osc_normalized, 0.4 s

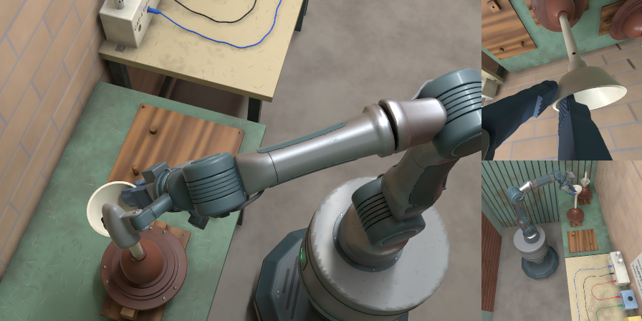R 516 172 1156, 63 -8 -77, 48 83 30, 9. Camera 270 490 2063, 8 -43 -90, -97 -24 3

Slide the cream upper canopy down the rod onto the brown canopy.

[-0.002, -0.001, -0.155, 0.004, 0.007, -0.001, 1.00]
